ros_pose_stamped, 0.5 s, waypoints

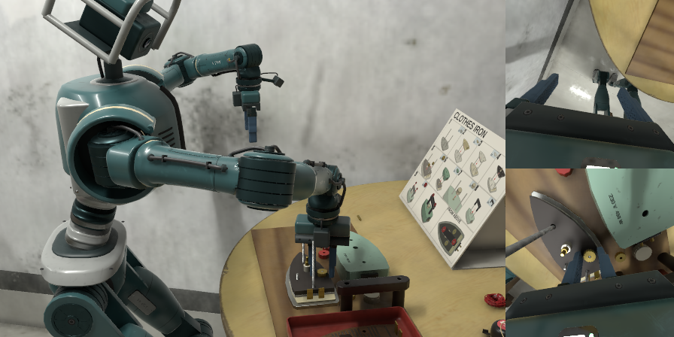R 441 -174 831, 0 0 -100, 96 -29 0, 28. L 341 297 1009, 0 1 -100, 0 -100 -1, 110. Base. Camera 203 -1235 1467, 9 93 -35, 99 -10 -4
right_pose: {position: {x: 0.4406, y: -0.1737, z: 0.8314}, orientation: {x: -0.803, y: -0.596, z: 0.000, w: 0.001}}
right_gripper: {position: 0.0283}
left_pose: {position: {x: 0.3406, y: 0.2970, z: 1.0087}, orientation: {x: -1.000, y: 0.000, z: 0.001, w: 0.003}}
left_gripper: {position: 0.1100}
base: {forward: 0.0000, left: 0.0000, turn_left: 0.000}

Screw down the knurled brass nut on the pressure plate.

right_pose: {position: {x: 0.4403, y: -0.1739, z: 0.8310}, orientation: {x: -0.632, y: -0.775, z: 0.000, w: 0.002}}
right_gripper: {position: 0.0003}
left_pose: {position: {x: 0.3404, y: 0.2970, z: 1.0083}, orientation: {x: -1.000, y: 0.000, z: 0.001, w: 0.003}}
base: {forward: -0.0002, left: 0.0001, turn_left: 0.000}
